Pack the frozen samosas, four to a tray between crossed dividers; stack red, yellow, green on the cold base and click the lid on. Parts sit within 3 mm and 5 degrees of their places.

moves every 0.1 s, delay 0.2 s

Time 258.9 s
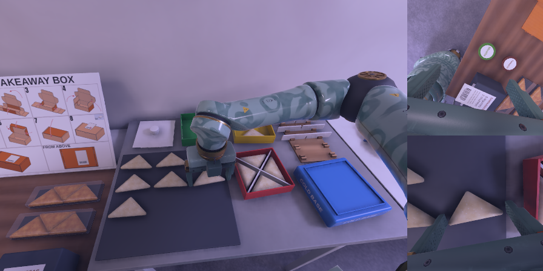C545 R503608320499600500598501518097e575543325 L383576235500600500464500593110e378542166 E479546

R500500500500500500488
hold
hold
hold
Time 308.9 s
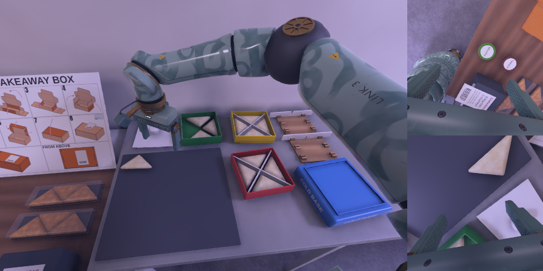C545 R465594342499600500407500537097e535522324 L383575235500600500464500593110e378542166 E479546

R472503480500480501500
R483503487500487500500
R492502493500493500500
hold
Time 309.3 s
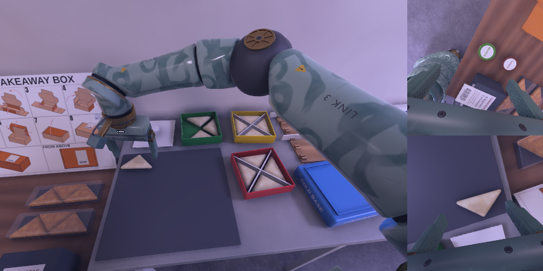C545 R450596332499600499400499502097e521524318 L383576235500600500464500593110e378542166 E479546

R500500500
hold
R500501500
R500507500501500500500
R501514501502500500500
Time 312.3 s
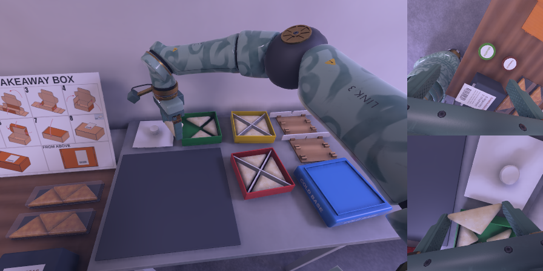C545 R476595361500600500454500589087e537525325 L383575235500600500464500593110e378542166 E479546

R510502510501511500500
hold
hold
hold
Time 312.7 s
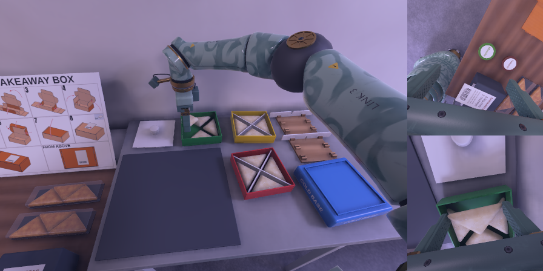C545 R484596371501600500489500599087e540527326 L383575235500600500464500593110e378542166 E479546

R506493500
R512488501
R515487501
R514488501
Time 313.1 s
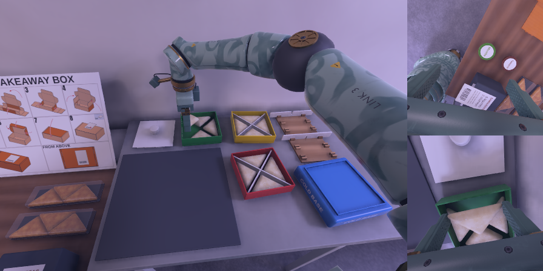C545 R485595371501600501489499599087e541526326 L383576235500600500464500593110e378542166 E479546

R509493500
hold
hold
R500499500
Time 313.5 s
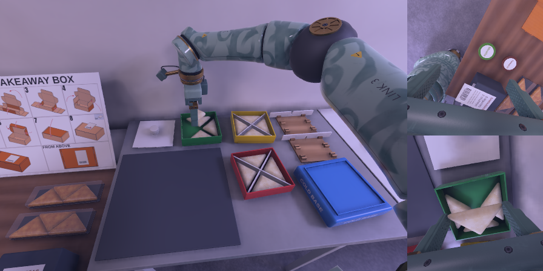C545 R491590371500600501489499599087e546523327 L383575235500600500464500593110e378542166 E479546

R500500500
R496505499
R490511498
R486515498500501500500
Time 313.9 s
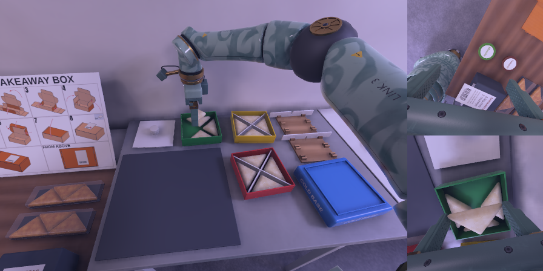C545 R491590371500600501489499599087e546523327 L383575235500600500464500593110e378542166 E479546

R485518498
R489517498500500501500
R494515499
R497512499
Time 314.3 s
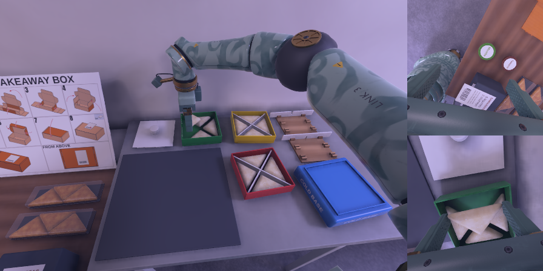C545 R485597371501600500490500600087e540528326 L383575235500600500464500593110e378542166 E479546

R498510499
hold
R500501499
hold
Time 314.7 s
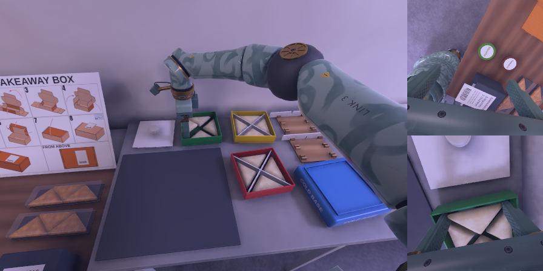C545 R483603370500600500490500599087e538532326 L383575235500600500464500593110e378542166 E479546

hold
R500500500500500500510
hold
hold
hold
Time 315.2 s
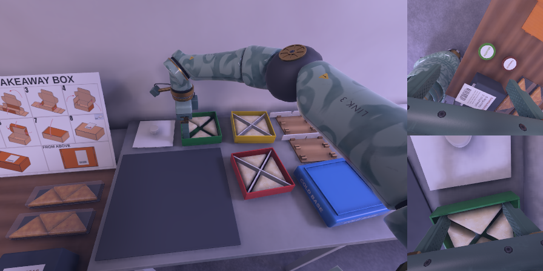C545 R483603370500600500490500599087e538532326 L383575235500600500464500593110e378542166 E479546

R501492500
R502481500
R513477502500500500460
R529481505502501500460
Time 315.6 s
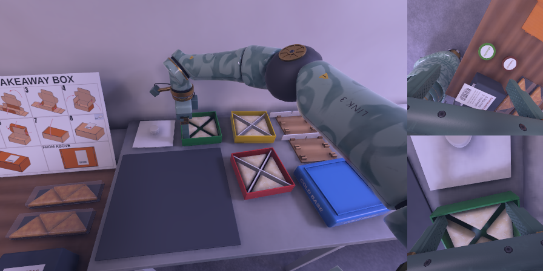C545 R483602370500600500490500599097e538531326 L383575235500600500464500593110e378542166 E479546

R542488507503501500460
R551495509503500500460
R554498509503500500460
R554499509503500501500
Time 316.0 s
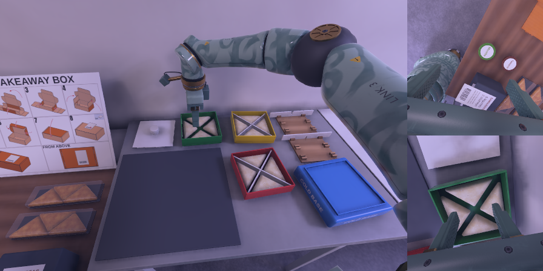C545 R494594372500600503491497600055e550524327 L383576235500600500464500593110e378542166 E479546

R555499509503500501500
R554500509503500500500
R555500509503500500500
R554499509503501500500
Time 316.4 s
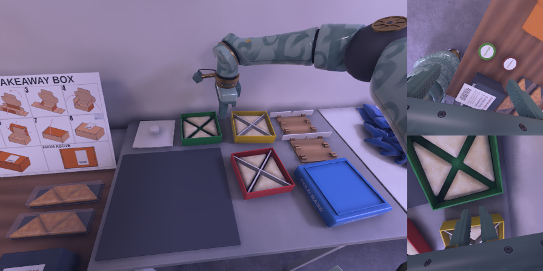C545 R518594377498600508491491599015e572522326 L383575235500600500464500593110e378542166 E479546

R554499509504501500500e535499486
R554499509504500500500e532498485
R554500510503500500500
R552502511502500500500
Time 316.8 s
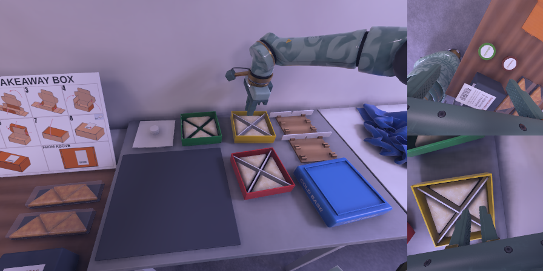C545 R542594381498599514491486599015e589522320 L383576235500600500464500593110e378542166 E479546

R549504513502500499500
R545505515
R536506514
R526505511501501500500
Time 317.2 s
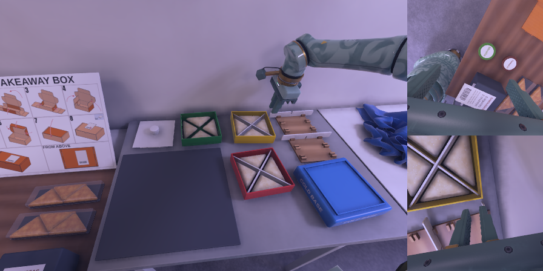C545 R565595386498598518491482598015e600524315 L383576235500600500464500593110e378542166 E479546

R515503506
R506500502
hold
R500499500
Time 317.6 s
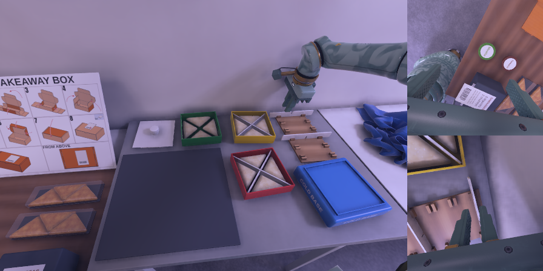C545 R577598391498598518492481598015e601527314 L383576235500600500464500593110e378542166 E479546

hold
R500501500
R500503500
R500505501
R500505501
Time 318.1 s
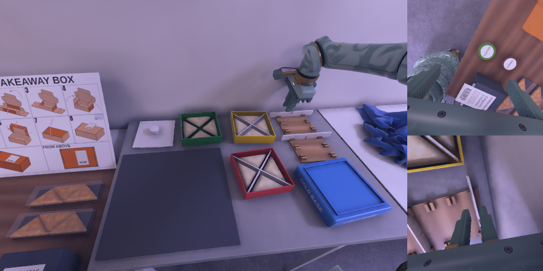C545 R577598391498598519492481598015e601527314 L383576235500600500464500593110e378542166 E479546

R500505500500499500500
R500505500
R500505501
R500505501
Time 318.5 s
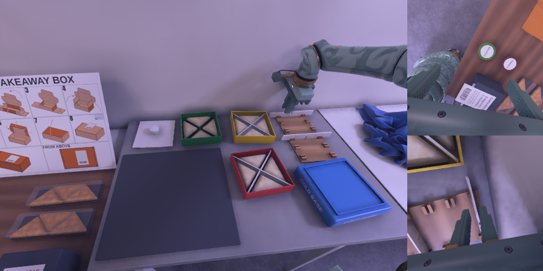C545 R577600392498598518491481598015e600528315 L383576235500600500464500593110e378542166 E479546

R500505500
R500505500
R500505500
hold
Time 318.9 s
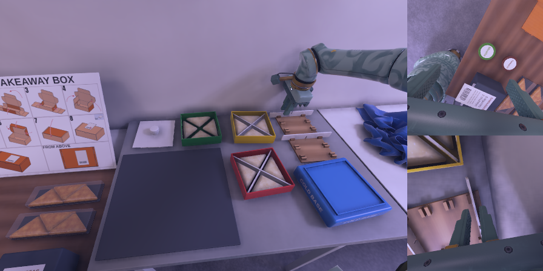C545 R577603392498598519491481598015e600529315 L383576235500600500464500593110e378542166 E479546

R500500500
hold
hold
R500500500500500500484
hold
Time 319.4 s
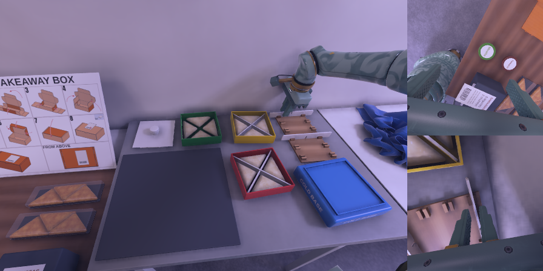C545 R577604392498598519491481598015e599530316 L383576235500600500464500593110e378542166 E479546

hold
hold
hold
R500496499
